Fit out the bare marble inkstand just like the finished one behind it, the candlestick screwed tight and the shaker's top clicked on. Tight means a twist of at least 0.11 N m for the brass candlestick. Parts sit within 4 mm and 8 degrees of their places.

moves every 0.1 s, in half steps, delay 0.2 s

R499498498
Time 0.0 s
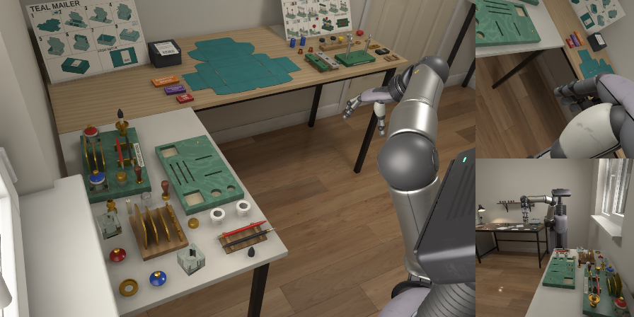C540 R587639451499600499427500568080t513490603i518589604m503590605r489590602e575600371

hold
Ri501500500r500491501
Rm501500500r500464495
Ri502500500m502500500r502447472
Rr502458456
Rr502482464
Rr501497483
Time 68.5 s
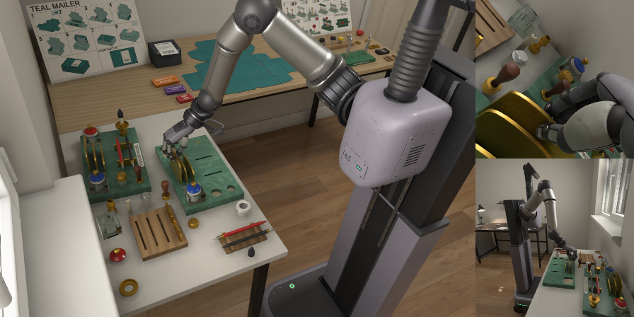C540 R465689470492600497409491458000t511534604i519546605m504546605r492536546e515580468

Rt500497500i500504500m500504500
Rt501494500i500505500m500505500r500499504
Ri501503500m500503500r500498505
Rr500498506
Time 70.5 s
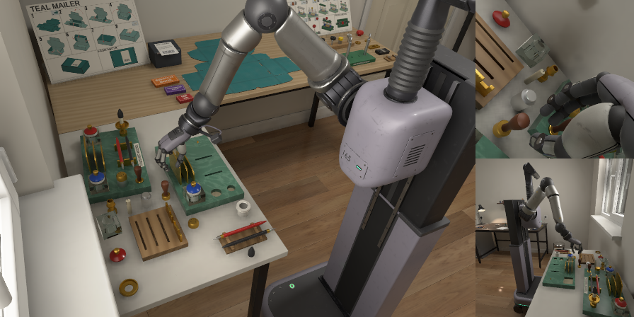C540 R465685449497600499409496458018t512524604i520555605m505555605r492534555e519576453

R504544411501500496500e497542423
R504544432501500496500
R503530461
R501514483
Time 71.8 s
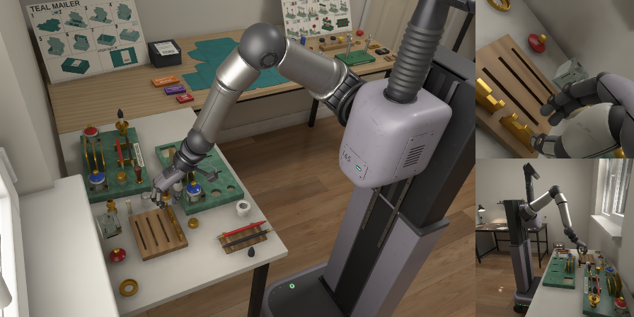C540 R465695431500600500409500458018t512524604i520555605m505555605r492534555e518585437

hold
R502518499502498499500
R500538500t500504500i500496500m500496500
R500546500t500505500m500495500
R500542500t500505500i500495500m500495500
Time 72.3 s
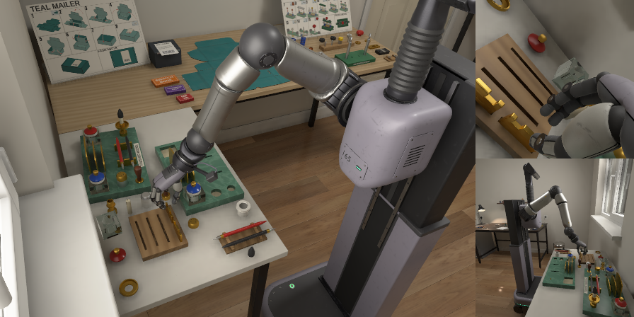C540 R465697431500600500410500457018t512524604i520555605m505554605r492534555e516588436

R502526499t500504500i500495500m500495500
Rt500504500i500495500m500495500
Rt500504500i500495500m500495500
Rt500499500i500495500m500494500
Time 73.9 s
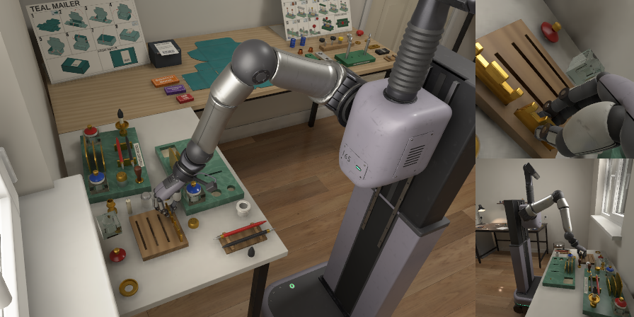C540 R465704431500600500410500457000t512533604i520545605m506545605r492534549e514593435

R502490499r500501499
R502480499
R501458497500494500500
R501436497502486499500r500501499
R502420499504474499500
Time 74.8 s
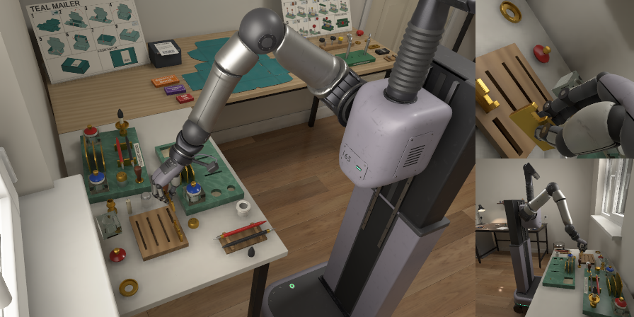C540 R466686431502600504423504437000t512533604i520545605m506545605r492536547e518578450

R522460531507456502500e518476564
R536478543509454501500e524478516
R549490552510454497500e520480504
R554498559510454497500e516484512
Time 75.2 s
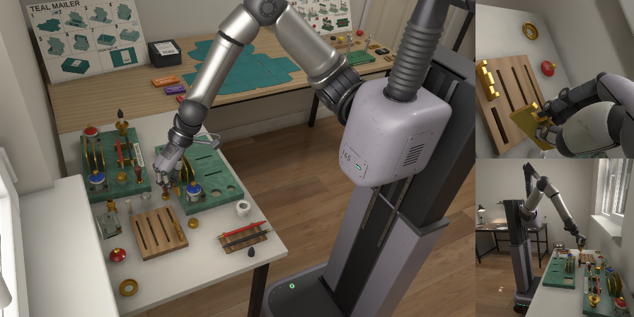C540 R469680436499600508440506420000t512533604i520545605m506545605r492536547e520573466

R553500563508454500500e514488517
R553502563509454501500e514490519
R552500561509454501500e515490521
R554500561509454501500
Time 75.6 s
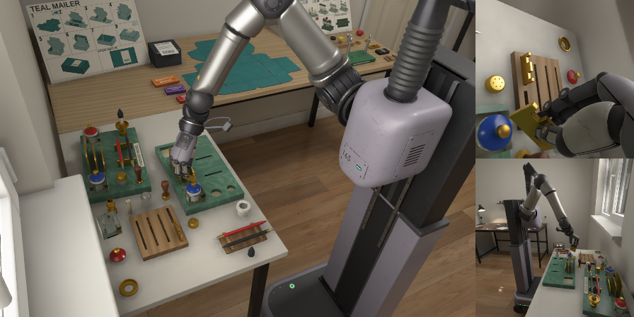C540 R478680447497599513465511407000t512533604i520545605m506545605r492536547e523571469

R552500561507454502500
R552502561507456502500
R552502561508456504500
R549510556508456504500
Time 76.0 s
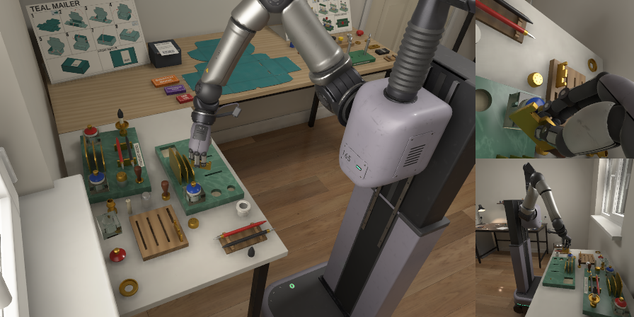C540 R487681459491598516492515401000t512533604i520545605m506545605r492536547e526569473

R542518548508454504500
R531534534508454504500e478518505
R522548525508454504500e468530504
R512556513506460505500
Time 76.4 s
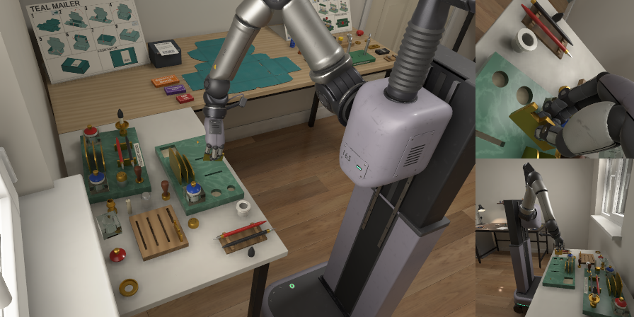C540 R495684468483597516520520404000t512533604i520545605m506545605r492536547e526570476

R506554505506464505500
R504540501503476503500
R503522497503486503500
R501508497501494502500
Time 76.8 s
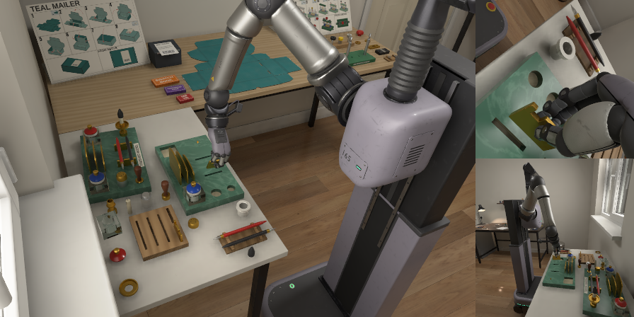C540 R496694470477596515540523411000t512533604i520545605m506545605r492536547e520576478

hold
hold
hold
R494508508498502501500
R490516514496502499500
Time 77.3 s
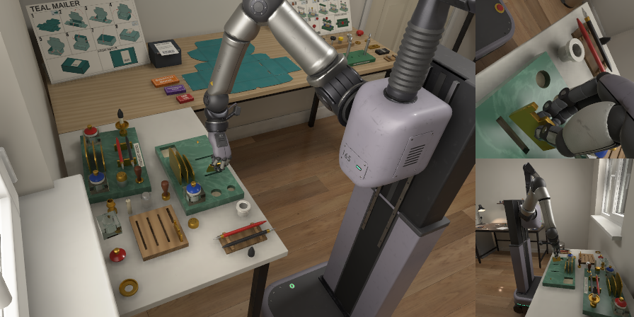C540 R496695469476596515543524413000t512533604i520545605m506545605r492536547e519577478

R491520511
R497514503496500501500
R503510495
R505508494498500501500
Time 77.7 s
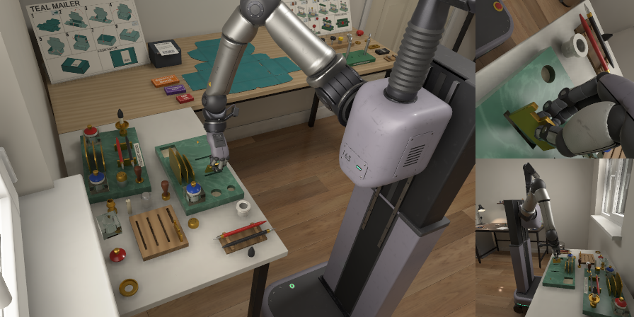C540 R495698471477596513542522412000t512533604i520545605m506545605r492536547e517581481

R503506503485500492500
R502504512472500485500
R500502519463500482500
R497502518462500480500e490546549
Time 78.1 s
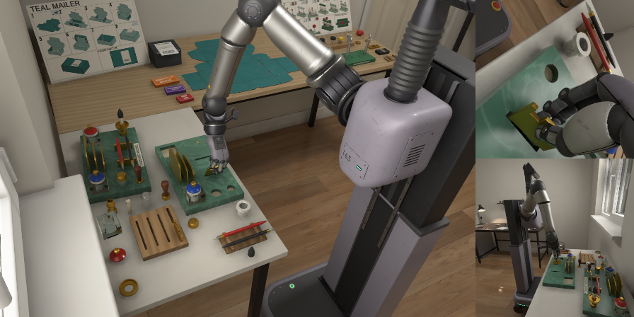C540 R495699471479597507542516411000t512533604i520545605m506545605r492536547e516584484

R495502510477500480500e484542522
R494504502494500479500e475530480
R492506496506500477500
R494506494510500478500e471520446
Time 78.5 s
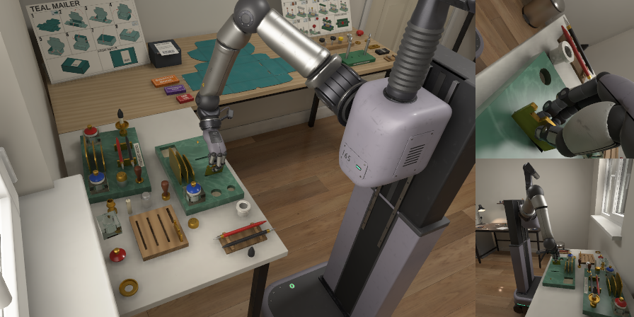C540 R494700473491599488543493410000t512533604i520545605m506545605r492536547e513591488

R496508495t508539473m498478485r500501499e478520463
R499510496505500494500e488514481
hold
hold
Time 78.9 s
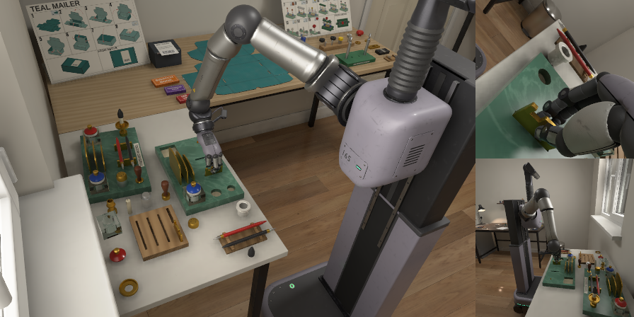C540 R494702473502600493542492410000t512533604i520545605m505545605r492536547e509594481

hold
Rt503523490i497489495m499488493
Rt500501500i500499500m500499500
Rt500499500i500502500m500501500
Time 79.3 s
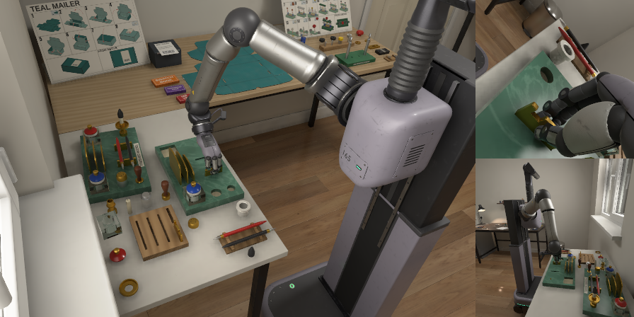C540 R493702473502600493542493410000t513532604i520545605m507545605r492536546e509594481

R502500499t500498500i500503500m499503500
Rt500498499i500504499m500504499
Rt500495500i500506500m500507500r500499502
Rm499505500r500499504
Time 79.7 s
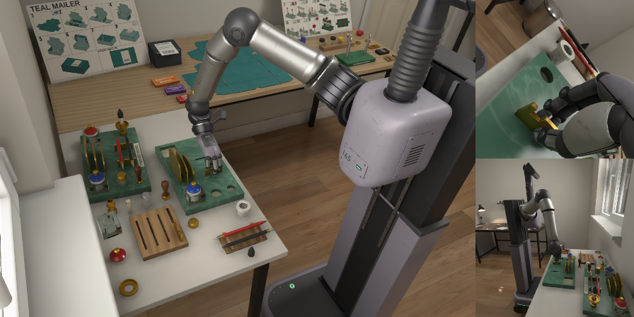C540 R493703473502600493542493410006t512529604i521548605m506548605r492536546e509594481

Rt500497500r500499504
Ri499501500r500499505
Rr500499504
Rr500499504
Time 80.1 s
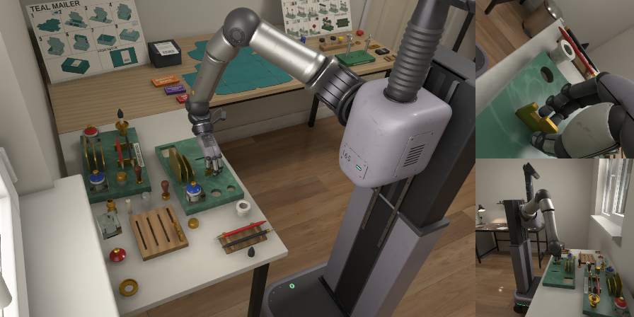C540 R493703473502600493542493410015t512525604i520553605m505553605r492535551e509594481

hold
hold
R502496499
R502478499500502500500
R499448498500506500500
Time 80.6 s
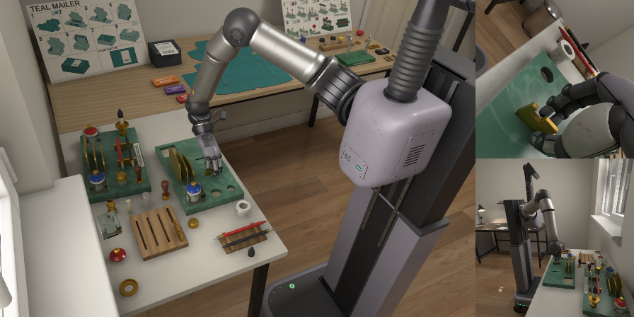C540 R493703473502600493542493410015t512525604i520553605m505553605r492534555e509594481

R499426498500516500500
R501416497502528499500
R501422491502538499500e546432499
R497436482503544501500
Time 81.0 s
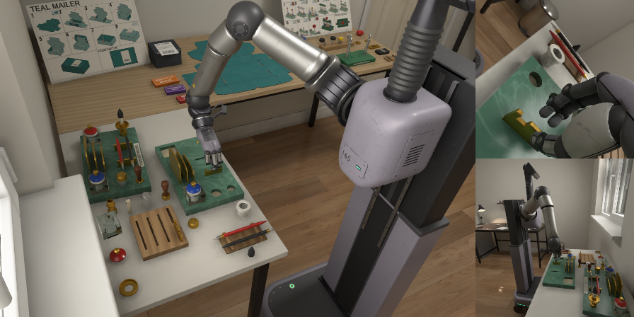C540 R493694473502600493536493407015t512525604i520553605m505553605r492534555e513585480

R489456466502546499500
R482476449502544499500
R477492434502544499500
R477502425502544499500
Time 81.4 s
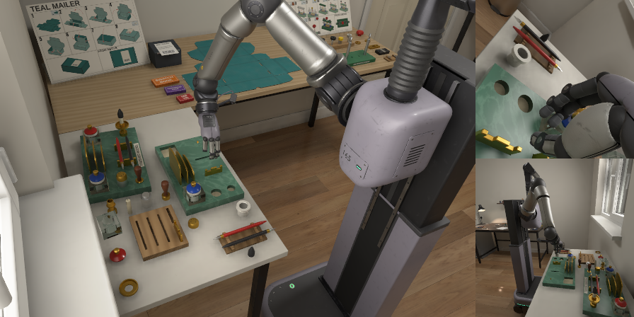C540 R492683469500600494510494401015t512525604i520553605m505553605r492534555e520576478

R476506424502546499500e505492490
R474508422503546501500e503496495
R473508420503544501500e501498497
R473508420502544499500
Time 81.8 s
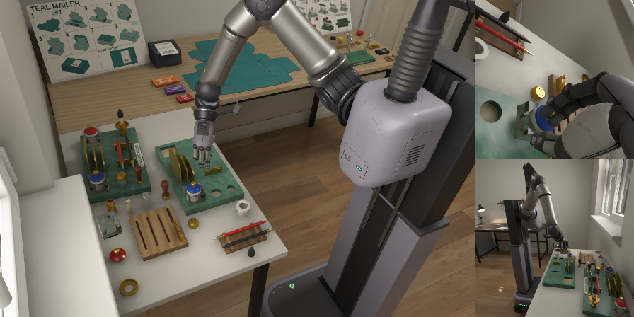C540 R487684456499600496482496402015t512525604i520553605m505553605r492534555e521574475

R474508422502544499500
R476508422502546499500
R476508422502546499500t500498500i500502500m500502500
R476506422501544497500
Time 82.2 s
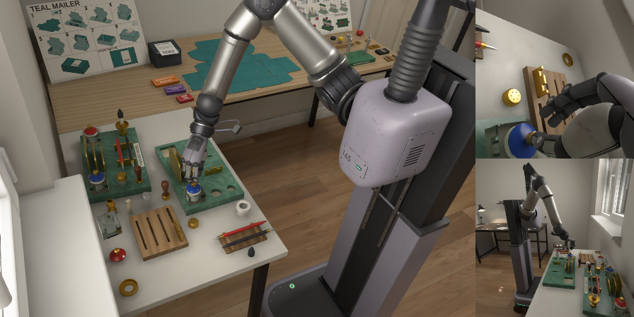C540 R482685442498600498456497410015t512525604i520553605m505553605r492534555e520575474

R476508422501544497500
R473508420500546500500
R475512424500546500500
R477518432500546500500
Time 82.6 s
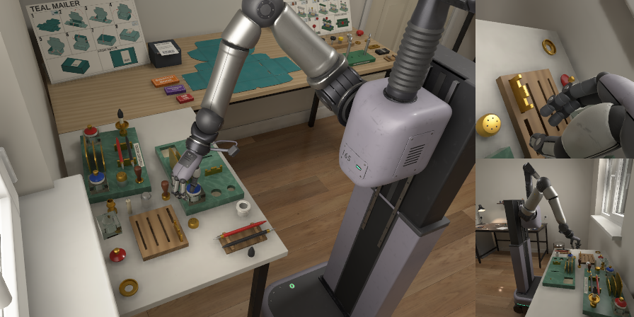C540 R476687426500600499430500428018t512524604i520555605m505555605r492534555e519576457

R483528445500544500500
R489540464500542500500
R495538478500532500500
R500524492500518500500
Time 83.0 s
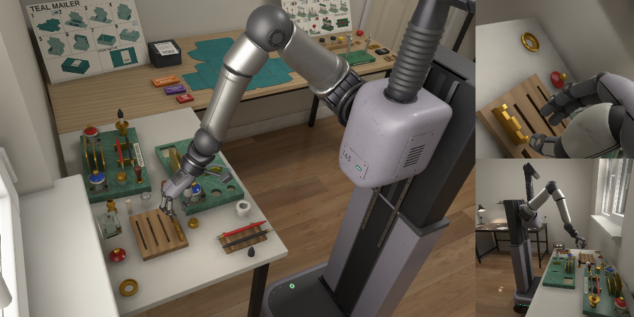C540 R473691417500600500415500447018t512524604i520555605m505555605r492534555e522581435

hold
hold
hold
hold
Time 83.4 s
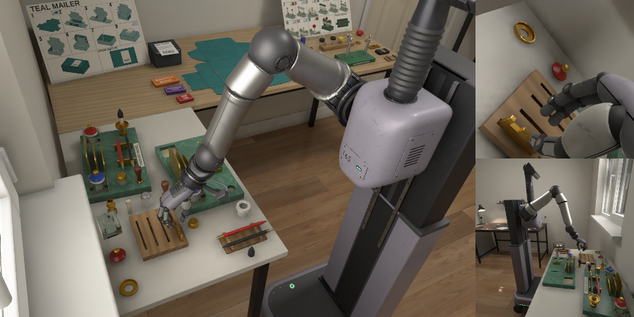C540 R472695415501600500410500457018t512524604i520555605m505555605r492534555e522584430

R504518501501502502500
R505536503t500504500i500496500m500496500
R504546501m500495500
R502542499t500504500i500495500m500495500
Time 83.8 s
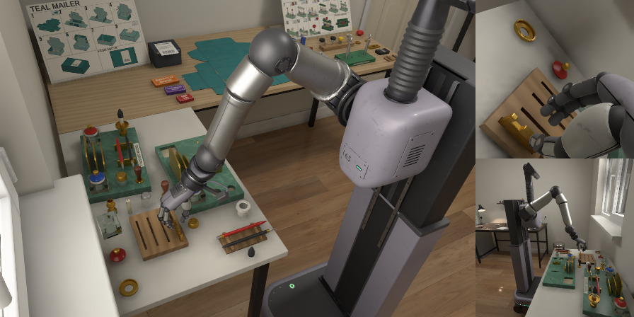C540 R473698415500600500409500458017t512524604i520554605m505554605r492534555e522587428

R502528499500500500500t500504500i500495500m500495500
Ri500495500m500495500
Rt500503500i500495500m500495500
Rt500503501i500495500m500494500
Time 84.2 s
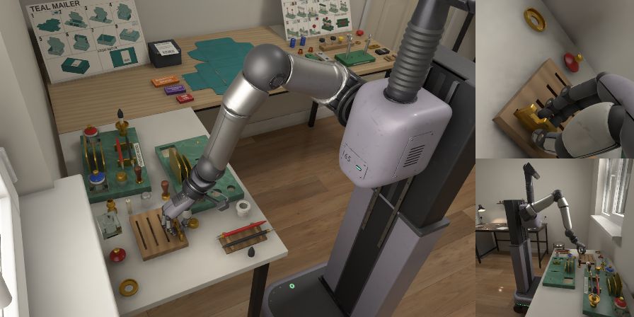C540 R473704415500600500409500458006t512529604i520548605m505547606r492534555e520592426

Rt501506498i499496499m500496498
Rt503524489i497489495m499489493r500500498
Rt506537476i496482489m498482487
R502496499t507539473i496480488m499480486r500500498
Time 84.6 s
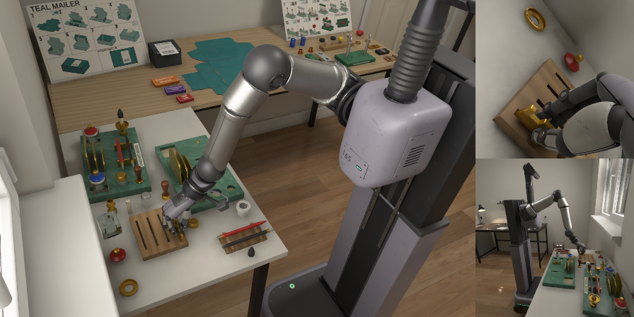C540 R473704415500600500409500458001t513531604i519545605m505545605r492534555e520592426

R502490499t507539473i496478487m499479485r500500498
R502480499500502500500r500500498
R502458499502506499500r500500498
R502432499502512499500i495478488r500500498
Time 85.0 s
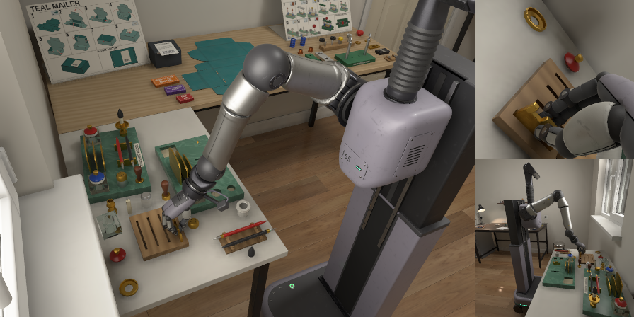C540 R473703415500600500409500458000t513533603i519545605m505545605r492534552e520591427

R503408501503524497500
R502398506505534496500t506538474r500500498
R505410522506542494500
R507430542506544494500
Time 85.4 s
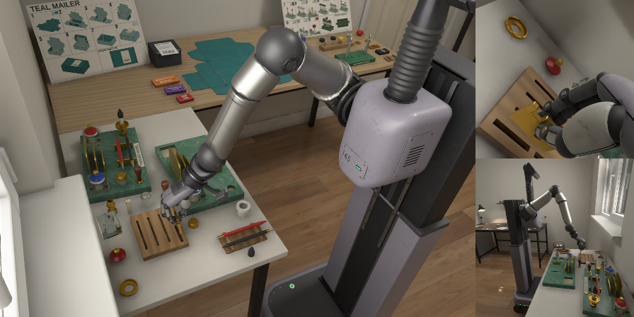C540 R473687416502600502404503473000t513533603i520545605m505545605r492534549e529580427

R509456569505544494500r500501498
R509478589504544492500
R511492603504546492500
R511498610504546492500
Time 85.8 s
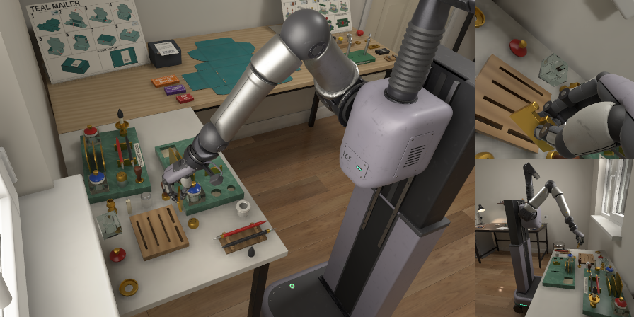C540 R474680427507600504400507497000t513533603i520545605m505545605r492535547e536573428

R514500613504544492500r499501500
R514500613504544492500
R514500613504544492500
R513500611504544492500
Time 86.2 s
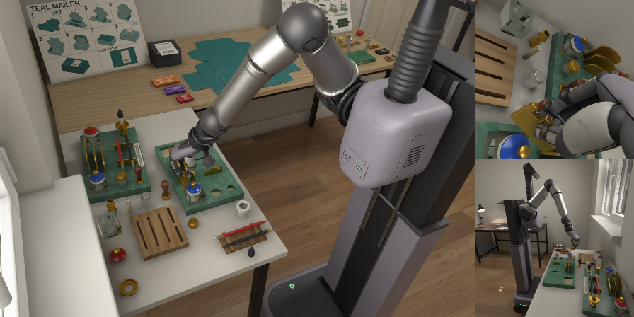C540 R476680447512599503404511525000t513533603i520545605m505545605r491536547e534572432

R513500611502544493500
R513500611501544491500
R514500613501544491500
R513502611501544491500
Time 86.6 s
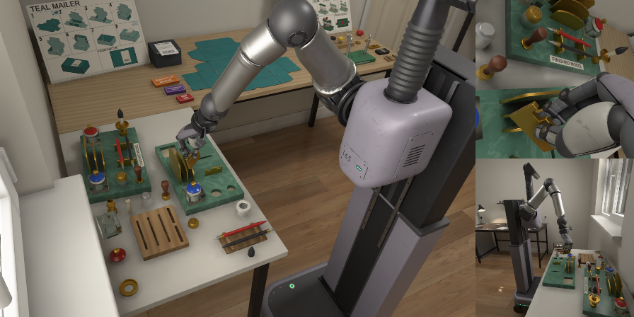C540 R479680467518598499415516551000t513533603i520545605m505545605r491536547e530572438

R511508605500546494500
R512518595500546492500
R508536575500544492500
R508554554500542492500
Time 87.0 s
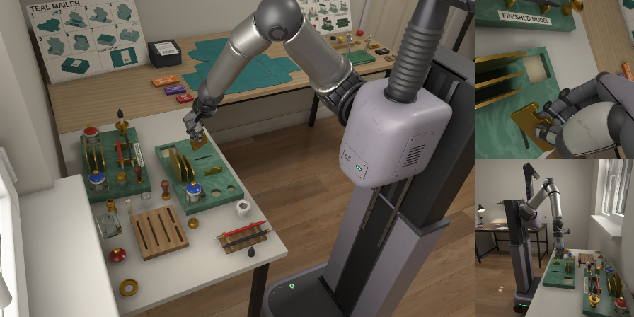C540 R482683488523597492437521575000t513533603i520545605m505545605r491536547e523574446

R506560532500536494500
R503556516499530496500
R504538505499518498500
R503520501500510500500
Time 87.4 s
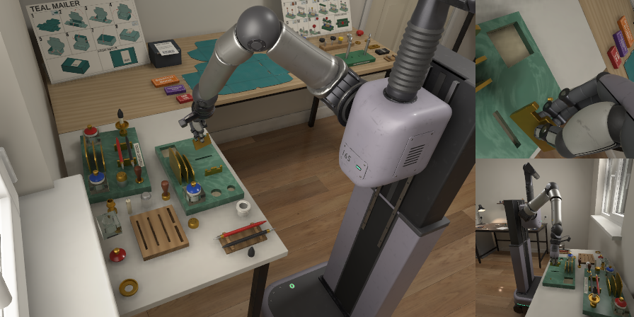C540 R482692494524596487454523586000t513533603i520545605m505545605r491536547e514584448

R502506499
hold
hold
R501498497
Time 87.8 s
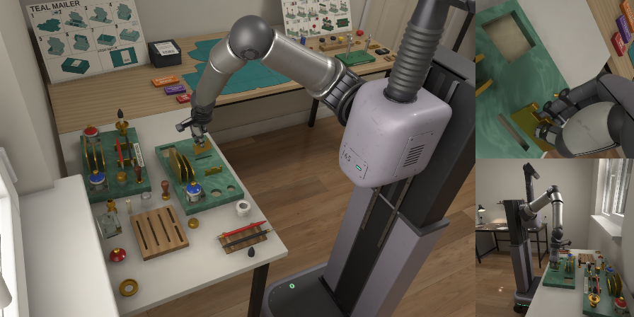C540 R482695494524596486458523588000t513533603i520545605m505545605r491536547e513586448

hold
R503498497
R506506492501498504500
R508514485504494505500
R507516487
R503512495
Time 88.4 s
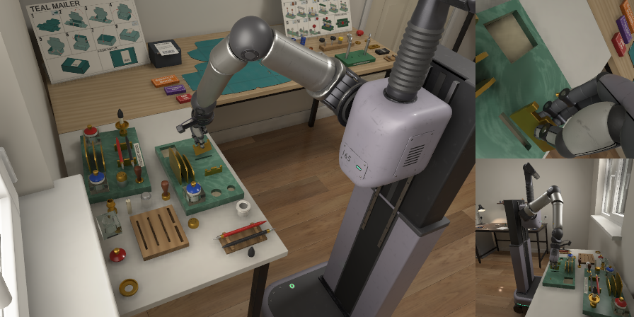C540 R483696493522597487456522587000t513533603i520545605m505545605r491536547e512587447

R501510502
R499510504503500501500
R500506494515500508500
R500502485528500515500
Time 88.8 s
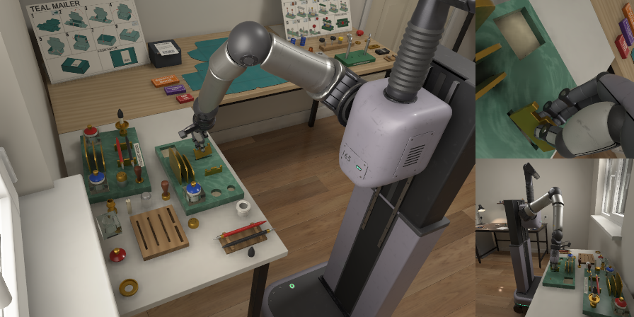C540 R483699493522597488455521587000t513533603i520545605m505545605r491536547e511589446

R504500478539500519500
R508500479539500519500t505537474i494478487m498479486
R510504486524500522500
R509504495505500524500
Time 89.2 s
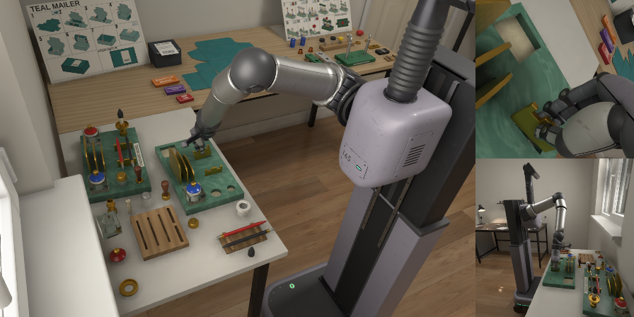C540 R483700491513599508454498589000t513533603i520545605m505545605r491536547e516600426

R511506501494500523500
R509506501489500520500
R507508502492500515500
R504510501
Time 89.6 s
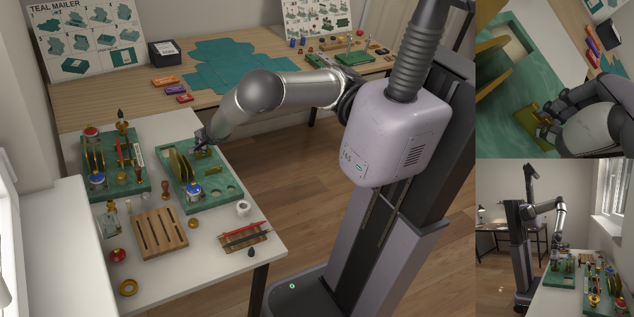C540 R484701491497600508455491589000t513533603i520545605m505545605r491536547e517602424

R504508499
hold
hold
hold
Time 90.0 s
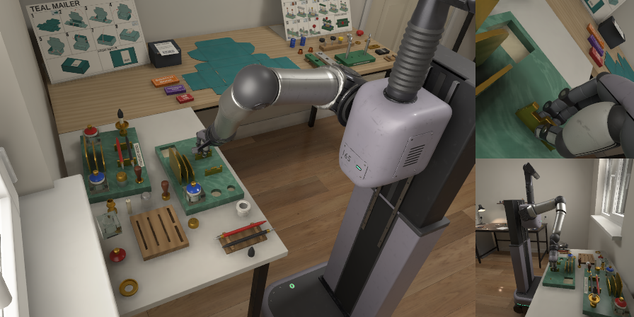C540 R484702491495600507455491589000t513533603i520545605m505545605r491536547e515602425

Rt502521490i497488494m499488493
Rt499500500i500499500m500499500
Rt500499500i500501500m500501500
Rt500498500i500503500m500503500
Rt500498499i500504499m500504499
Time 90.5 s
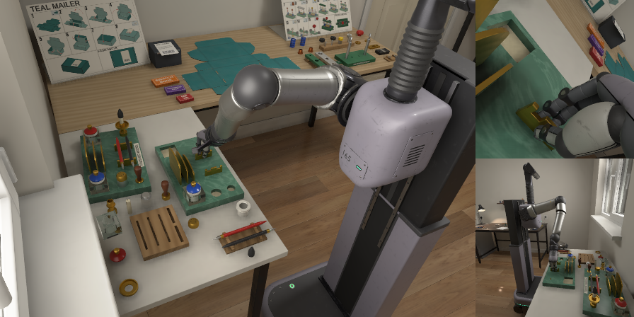C540 R484702491495600507455491589002t513531604i521546606m505546606r491536547e515602425

Rt500495500i500506500m500507500r500499502
Ri499505500m500505500r500499504
Rt500497501r501499504
Rr501499505
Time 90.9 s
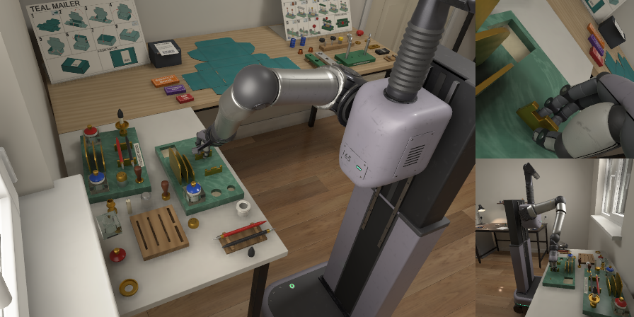C540 R484702491495600507455492589013t513527604i520552605m505553606r491535549e515602425

Rr500499504
R500496500r500499503
Rr500500502
R502478499500498500500
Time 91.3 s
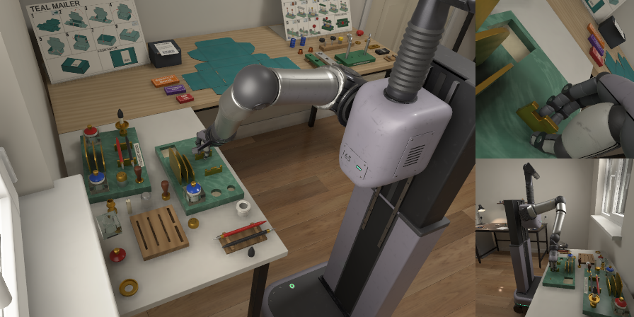C540 R484702491495600507455492589015t513525604i520553605m505553606r491534554e515602426

R502448499500496500500
R502418499500486500500
R502398499499472498500e540400527
R499396496499462498500e548392540
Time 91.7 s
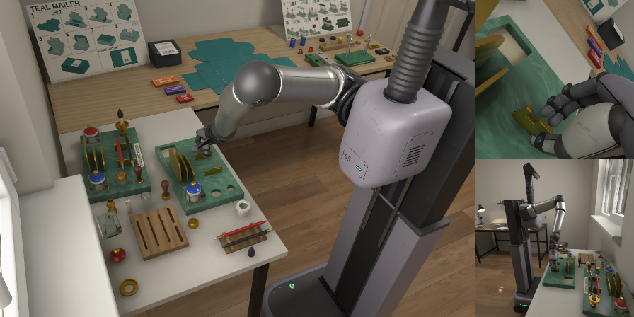C540 R484695491495600507452492587015t513525604i520553605m505553606r492534555e518595427

R495404489497458499500
R485424478497456499500
R472448463499456498500
R458476446499456498500
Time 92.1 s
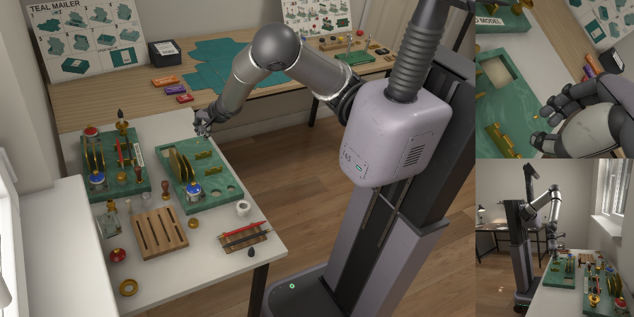C540 R483679490495600505435493575015t513525604i520553605m505553606r492534555e527576434

R447500430499456498500
R440516420499456498500
R436524415499456498500
R434526414497456499500
